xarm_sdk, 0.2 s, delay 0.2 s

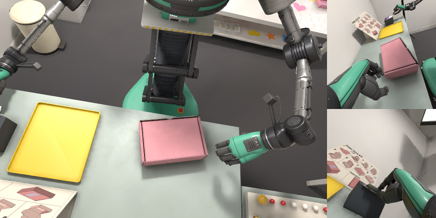R 413 -627 851, 90 -8 -42, 42 -3 91, 0, tips 15 39 124, 17 50 125, 6 43 68, -10 40 61, -21 40 55. L 491 189 894, -16 -7 -99, -41 91 0, 34, tips 15 -22 124, 21 -71 125, 4 -71 125, -12 -72 122, -28 -74 109. Base. Camera 680 -75 1524, -43 7 -90, -6 99 10
right.set_servo_cartesian([413.1, -627.4, 850.7, 114.8, 0.2, 85.2])
right.set_gripper_position(0)
right.move_thumb(15.1, 39.2, 123.8)
right.move_index(17.1, 49.9, 125.2)
right.move_middle(6.3, 43.5, 68.1)
right.move_ring(-9.7, 40.0, 60.8)
right.move_little(-20.8, 39.8, 54.9)
left.set_servo_cartesian([491.5, 188.9, 893.6, -180.0, -9.9, -155.8])
left.set_gripper_position(301)
left.move_thumb(15.1, -22.4, 124.3)
left.move_index(20.8, -71.3, 125.3)
left.move_middle(4.0, -71.5, 125.1)
left.move_ring(-12.5, -72.0, 121.7)
left.move_little(-27.6, -73.7, 109.3)
base.move(0.0, 0.0, 0.0)

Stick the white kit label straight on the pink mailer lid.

right.set_servo_cartesian([418.5, -627.1, 890.1, 114.8, 0.2, 85.3])
right.move_thumb(17.0, 50.3, 120.8)
right.move_index(18.8, 39.1, 121.1)
right.move_middle(6.3, 43.5, 64.1)
right.move_ring(-9.7, 40.9, 56.8)
right.move_little(-21.2, 40.9, 52.2)
left.set_servo_cartesian([490.9, 189.1, 893.8, -180.0, -9.8, -155.8])
left.set_gripper_position(306)
left.move_thumb(15.2, -22.3, 124.3)
left.move_index(20.8, -71.1, 125.3)
left.move_middle(4.0, -71.5, 125.5)
left.move_ring(-12.5, -72.8, 121.7)
left.move_little(-27.5, -74.2, 109.2)
